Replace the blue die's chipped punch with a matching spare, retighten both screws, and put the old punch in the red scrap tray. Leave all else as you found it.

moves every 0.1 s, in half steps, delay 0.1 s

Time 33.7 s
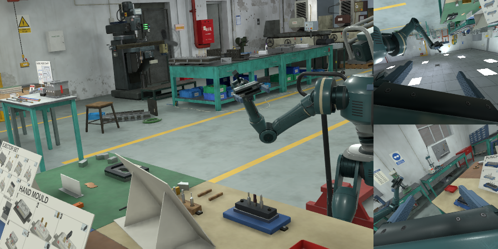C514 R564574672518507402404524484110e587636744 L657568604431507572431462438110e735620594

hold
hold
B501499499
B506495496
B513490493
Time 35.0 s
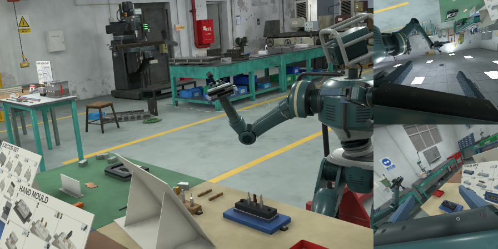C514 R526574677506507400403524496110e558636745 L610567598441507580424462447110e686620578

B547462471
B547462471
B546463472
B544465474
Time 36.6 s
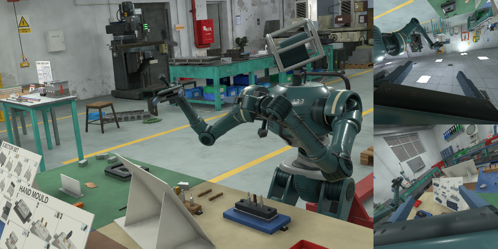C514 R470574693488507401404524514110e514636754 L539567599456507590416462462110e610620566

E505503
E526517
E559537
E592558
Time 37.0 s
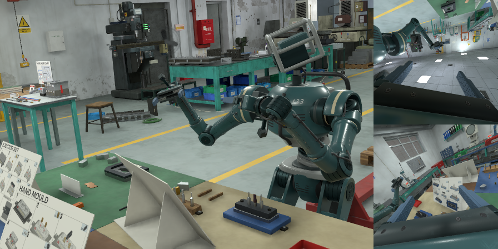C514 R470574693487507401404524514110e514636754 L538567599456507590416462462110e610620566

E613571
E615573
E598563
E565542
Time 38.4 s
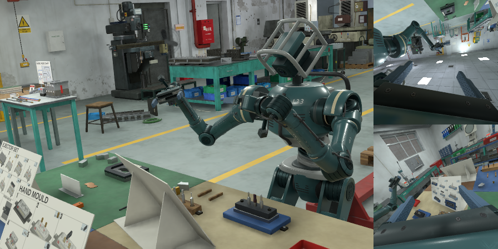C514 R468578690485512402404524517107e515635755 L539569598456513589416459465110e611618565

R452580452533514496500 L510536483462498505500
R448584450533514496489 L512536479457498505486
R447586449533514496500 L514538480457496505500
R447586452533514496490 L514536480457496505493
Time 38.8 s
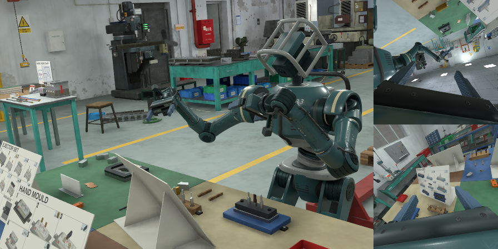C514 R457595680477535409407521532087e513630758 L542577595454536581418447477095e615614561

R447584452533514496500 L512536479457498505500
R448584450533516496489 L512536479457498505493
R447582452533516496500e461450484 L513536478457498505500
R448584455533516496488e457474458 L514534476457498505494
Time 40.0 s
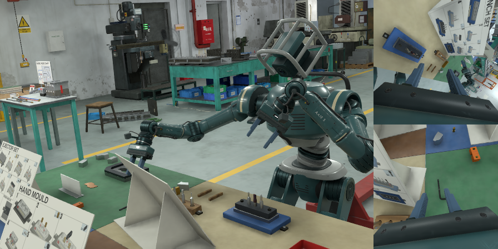C514 R427647652463580453423501563041e496625730 L550599580443580517425440529055e631610556

R477564477503508499500 L512528477460498504500
R480560479503506499500 L511524481463498503492
R484544484503506499500 L509518485472498504500
R490528489 L506512490482498503500
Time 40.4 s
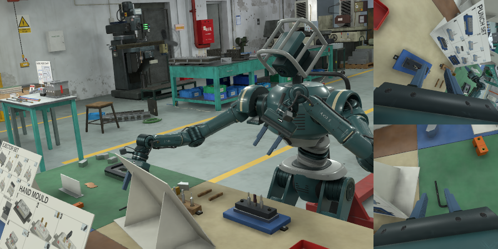C514 R422660647461582457426500567041e496628722 L552604576440580493426448544040e637610555

R494514494
hold
R500500500 L500500500
hold
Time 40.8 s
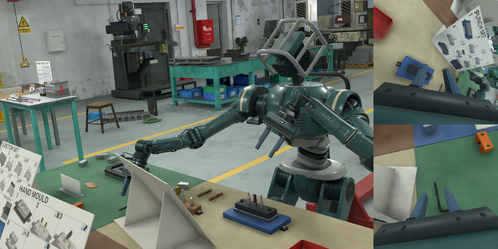C514 R421663646461582458427500568041e497629720 L553605575439579489426450546040e638610555

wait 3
R498506496500500500494
R493514491500500500485
R488526486
R484532481500500500492
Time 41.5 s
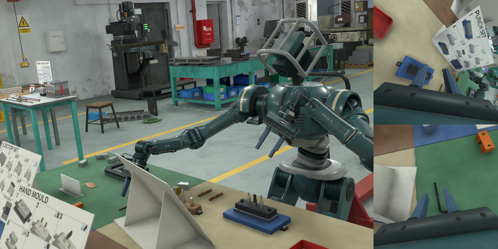C514 R420664645461582458427500568032e497629719 L553605575439579489426450546040e638610555

R485532482
R486528485
R489520491
R494512494
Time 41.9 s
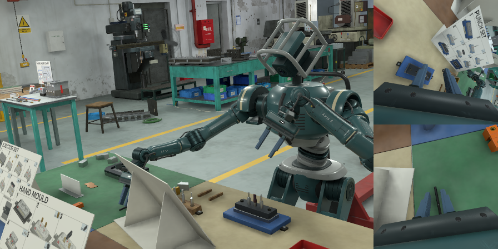C514 R417672641461582458427500568024e497629711 L553605575439579489426450546040e638610555

R498506496
hold
hold
hold
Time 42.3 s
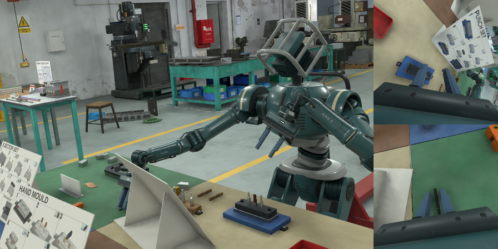C514 R416673640461582458427500568024e497629711 L553605575439579489426450546040e638610555

R500500500500500500475
hold
hold
hold
hold
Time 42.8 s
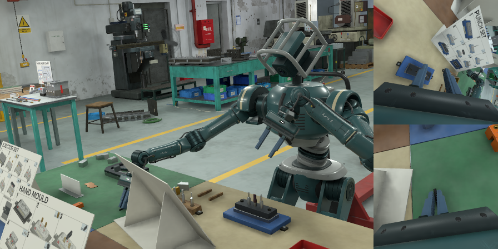C514 R416673640461582458427500568006e497629711 L553605575439579489426450546040e638610555

hold
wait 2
R507492509498502499500 L500500504
R516484516498504496500 L498498511
R525472529497508493500 L495494520
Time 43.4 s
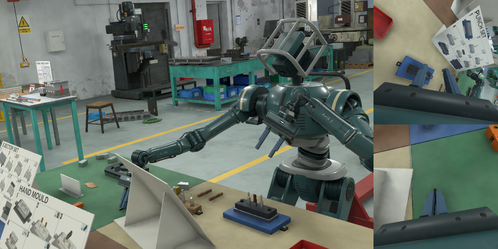C514 R417672641461582458428501569005e497630714 L553606575439579489426450546040e637610555

R534460537496512491500 L492494528
R541454544495514490500e509504563 L492492533
R545452546494514487500 L492492533e477482500
R546450544492514486500 L492492533e477480500
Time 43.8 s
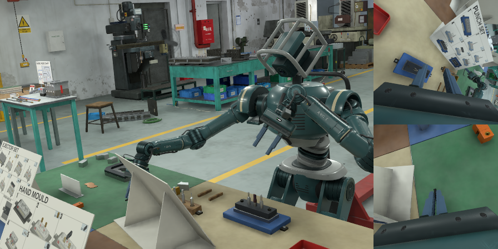C514 R424664648462583458433506574005e498630724 L552604580439579489426450546040e633609555

R550448542492514486500 L492492533e482472499
R558450532493516484500 L491492534e485466498
R567452517495518481500 L494492534500500500497
R579458489497518475500 L494492534
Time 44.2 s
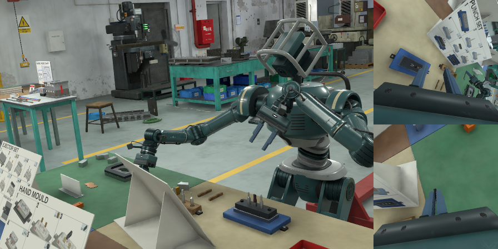C514 R436652658466584458445518581005e500628738 L549602589440579488426450546040e628603555

R589462465497518470500 L492492533e475478503
R592468448497518470500 L490492532e484466500
R595472438499518471500 L491492534e476472504
R596472434500518469500 L491492534e474482505
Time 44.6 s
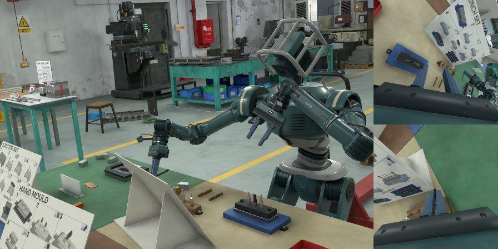C514 R455645650478589460461530587005e498629731 L548600596439579488426450546037e623597556

R594472433500518469500 L492494533e474476508
R594474433498518468500e491502434 L491496530500500500497e477478507
R595472436497518470500e487482448 L487498529
R595472436499518471500e485474451 L486504524
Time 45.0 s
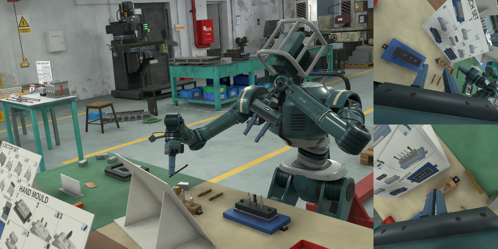C514 R475639636492592461481537591005e496629717 L546599603439579488426450546034e617593557

R595472436500518469500e487474448 L484510519
R593472435498518468500e490476447 L484514511
R593470435497518470500e495480443 L483518506
R593472435497518470500 L485520502
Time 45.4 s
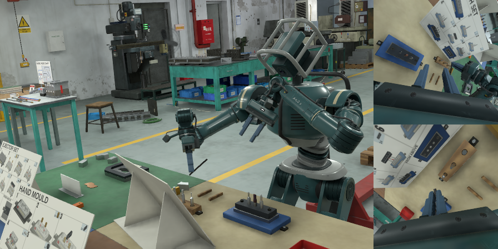C514 R496633622507592460502540592005e494624706 L542602606440579488426450546034e613594559

R593472435498518468500 L484520500
R589472437499518471500 L485518498
R582474442499518474500 L488518497
R562480455498514480500 L491514499
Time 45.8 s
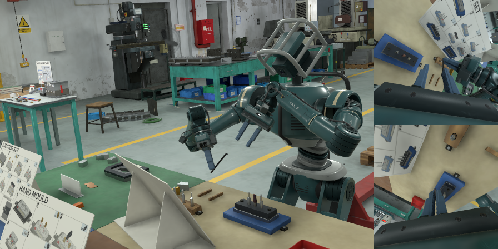C514 R513628610519589458520538590005e497624694 L539605606439579488426450546034e613596559

R541486471498508487500 L494508499
R520494486 L496504500
R507498497499500497500
hold
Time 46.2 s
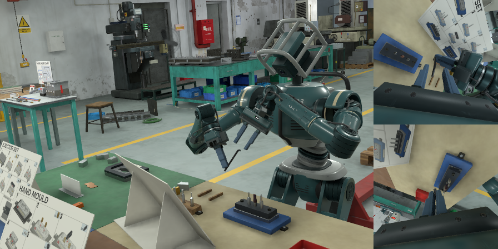C514 R523625603525586456530536588005e500625686 L537608606439579488426450546034e612598559

hold
hold
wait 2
L497504498498500499496
L493510496498500499490
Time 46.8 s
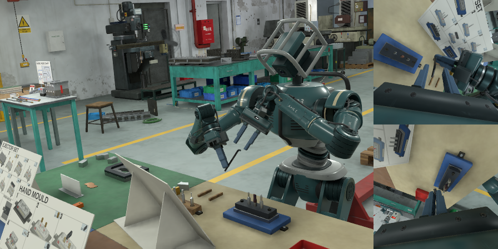C514 R523625603526586456530536588005e500625686 L537608606439579488426450546034e612598559

L490518494501500498500
L485524493
L483526494
L481526496
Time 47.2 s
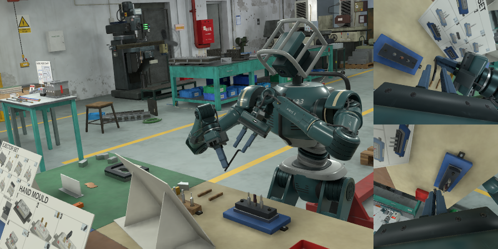C514 R523625603526586456530536588005e500625686 L535612604440579489426451546024e612601560

L483526494
L484524495500500500497
L488516497500500500497
L493510500
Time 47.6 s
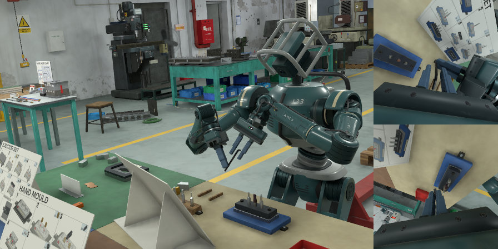C514 R523625603526586456530536588005e500625686 L531617603440580488426451546021e612603560

L496506500
hold
hold
hold
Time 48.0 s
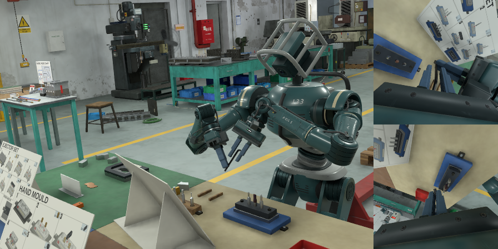C514 R523625603526586456530536588005e500625686 L530618603440579489426451546021e611604560

hold
hold
L500500500500498500479
hold
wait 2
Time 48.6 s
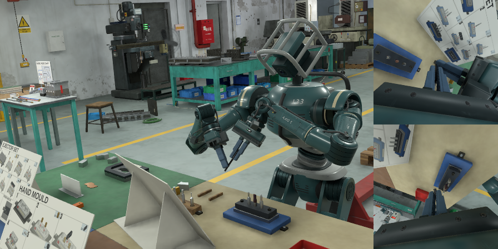C514 R523625603526586456530536588005e500625686 L530618603440579488426451545006e611604560

hold
L502500501
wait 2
R498500499500502500519
hold
R500500500500500500500
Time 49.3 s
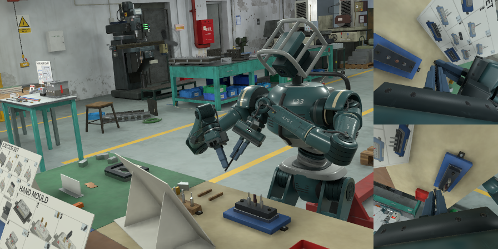C514 R523625603526586455531536588011e500625686 L530618604440579488425451545005e611604560

hold
hold
hold
R497488505 L500500500498502499500
R492474514499498502500e486476508 L500498500497506498500
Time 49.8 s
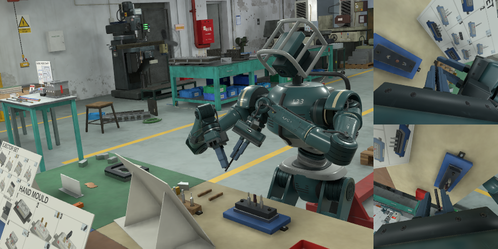C514 R523625603526586456531536588024e499624686 L530618604441580488425451545005e611604560

R484462527496492507500e474462524 L504494500487520495500
R479456539495482513505 L509490501476538490500
R478468545488466523500 L512488503464558486500
R479484543483454532515 L512488503455574482500
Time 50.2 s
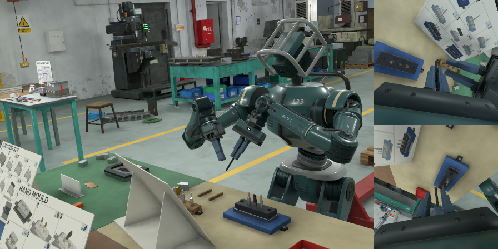C514 R519617610524586455519541589029e494618693 L532617604443581489435462566005e612600560

R480500544481446540500 L512492503451584477500e502456497
R481512543478440545519 L511500502453588474500
R481518543478436548500 L506510501456590472500
R480518541480436549517 L503518502459592471500
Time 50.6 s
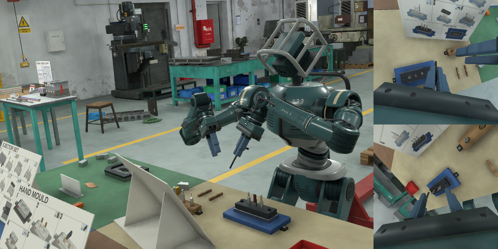C514 R515618619516585451468552579055e492619705 L534616604452588493485500599005e611592559

R480516541480436549500 L501524503464594471500
R481516543482436550508 L499526502468594472500
R480518544482436552500 L499528502473596472500
R481518543484438554500 L499528502477598472500
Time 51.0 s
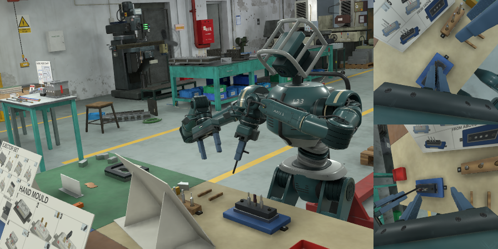C514 R511621628510583445420539545074e492620721 L534621605469595497554520582005e607590562

R482516541485442552500 L499526502479598476500
R485514537486446547500 L502526501483600478500
R488510528490458536500 L502528501485602482500e481498512
R491506518495472525500 L500528500488602486500
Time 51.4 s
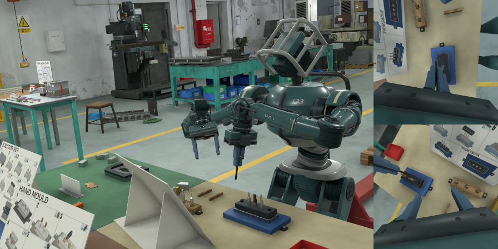C514 R507625637504580440400508504074e495619735 L534627605487599500597513520005e602591565

R495504509498486511500 L501526498492604490500
L503526499493604491500
R500500500500500500500 L503528499494604494500
L500528500494604494500
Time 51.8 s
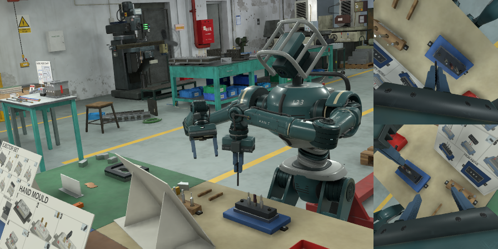C514 R506625638503579439400500495074e495618738 L534633605495600501584505446005e600593566

L500526500496600495500e492502505
L502524501496592495500
L503518499498572496500
L503512499499548497500
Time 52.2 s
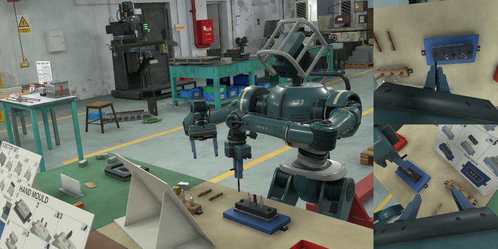C514 R506625638503579439400500495074e495618738 L535638605499600500529500404005e599594567

L500504500500524500500
hold
L500500500500500500500
hold
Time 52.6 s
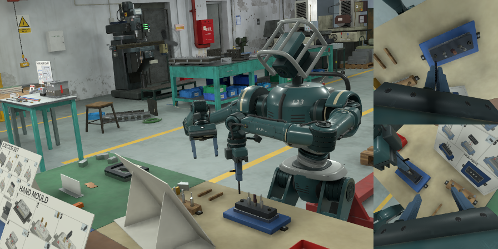C514 R506625639503579439400500495074e495618738 L535639605500600500514500401005e599595567

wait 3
L505510503500524500500
L510520506500548500500
L510524503500556500500
L506522501500552500500
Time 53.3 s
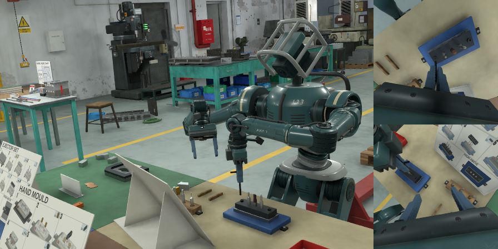C514 R506625638503579439400500495074e495618738 L536642606499600500491500400005e600597566

L503518502501532498500
L502512501
L500508500500502500500
L500506500
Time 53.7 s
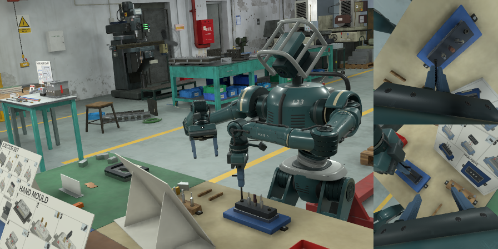C514 R506625638503579439400500495074e495618738 L537646606500600500472500404005e600598566

L499506502
L500508500
L500510500
hold
hold
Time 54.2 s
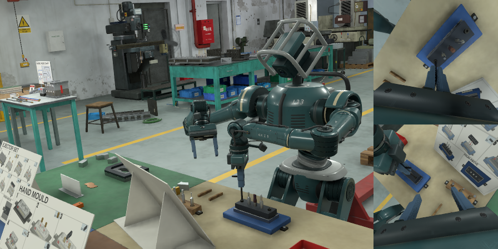C514 R507625639503579439400500495074e495618738 L537646606500600500472500404005e600598566

L497506501
L497502501
hold
R500500500 L498500499
L500500500
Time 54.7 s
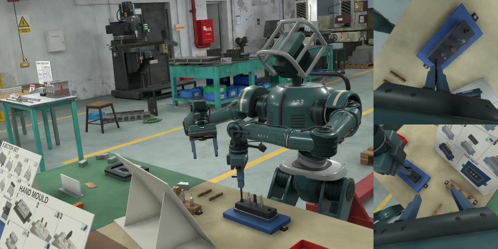C514 R506625639503579439400500495074e495618738 L536646606500600500472500404005e600599566

L500502500
L500504500
L500504500
hold
L500502500
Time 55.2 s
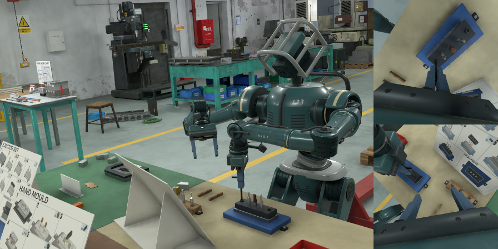C514 R506625639503579439400500495074e495618738 L536647606500600500472500404005e600599566

hold
hold
L500500500500454500500
L500500500500408500500e500496500
L499500502500392500500
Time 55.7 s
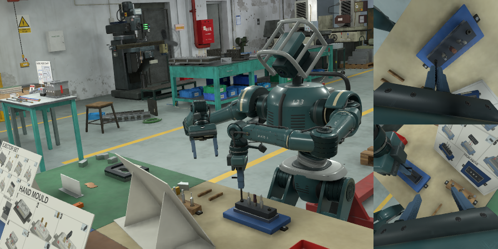C514 R506625639503579439400500495074e495618738 L536647606500600500494500400005e600599566

L499500502498390499500
L499500502498390499500
L499500502499390502500
L499500502499390502500
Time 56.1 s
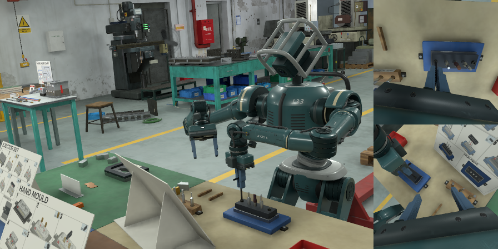C514 R506625639503579439400500495074e495618738 L536647607501600500569499427005e599600567

L499500502499390502500e500500500
L497500501500390500500
L498500499502390501500
L498500499502388501500
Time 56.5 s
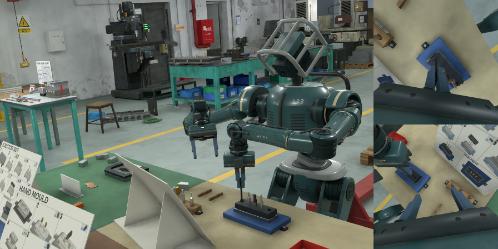C514 R506625639503579439400500495074e495618738 L536647607500600499600500490005e599601567

L498500499499390502500
L497500501499390502500
L498500499499390502500e499506502
L498500499500390500500
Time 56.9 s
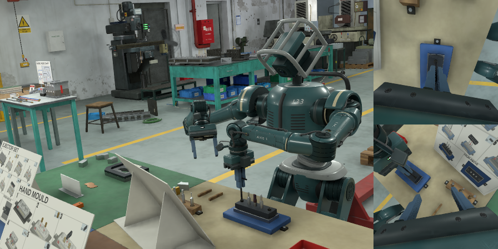C514 R506625639503579439400500495074e495618738 L536647606500600499568500574005e599603567

L498500499500388500500
L500500500499388502500e503506499
L500500500499390502500
L500500500501390503500
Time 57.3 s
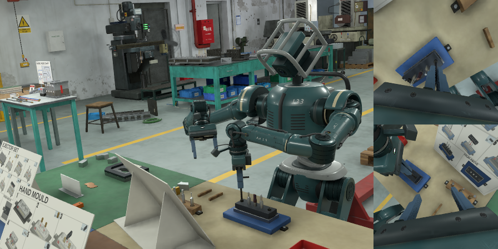C514 R506625638503579439400500495074e495618738 L536647606500600499492501600005e599605568

L500500500502390501500
L500500500500390500500e503506499
L500500500500390500500e499486497
L500500500499390502500e504480493
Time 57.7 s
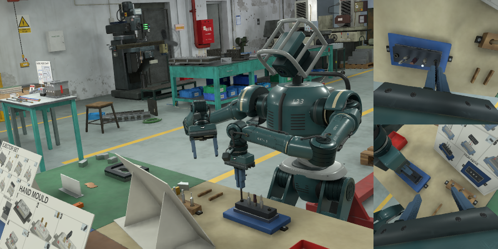C514 R506625638503579439400500495074e495618738 L536647606501600500422501562005e599605568

L500500500501390503500
L500500500502390501500
L500500500500390500500
L502500501500390500500
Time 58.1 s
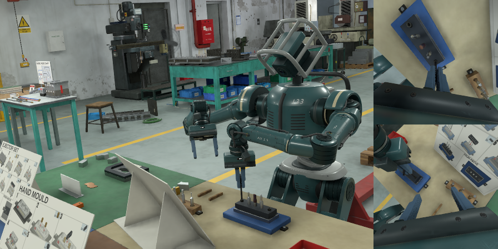C514 R506625638503579439400500495074e495618738 L536647606500600500401500486005e599606568

L502498501499398502500e503506499
L499492502500442500500
L499488502500496500500
L499490502500552500500
